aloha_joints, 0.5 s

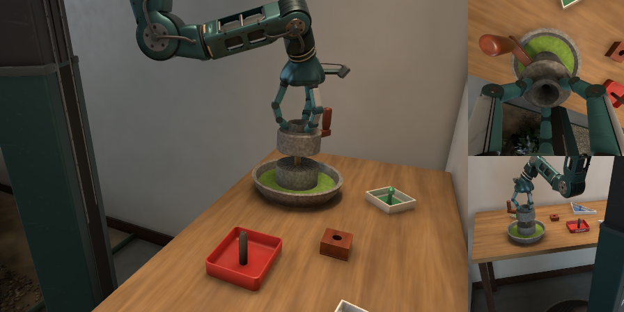R joints 17 5 100 35 -86 120, 440 -42 178, 0 0 -100, -68 -73 0, 48, tips 0 -33 152, 28 16 152, -27 16 152. Torso joints 799. Base. Camera 161 -771 399, 15 92 -37, 99 -17 -1
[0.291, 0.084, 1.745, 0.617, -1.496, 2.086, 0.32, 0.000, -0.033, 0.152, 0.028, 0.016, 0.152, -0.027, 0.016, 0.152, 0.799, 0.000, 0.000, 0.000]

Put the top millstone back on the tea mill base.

[0.293, 0.072, 1.641, 0.629, -1.398, 2.012, 0.22, 0.000, 0.001, 0.134, -0.013, -0.004, 0.125, 0.015, -0.005, 0.124, 0.800, 0.000, 0.000, 0.000]
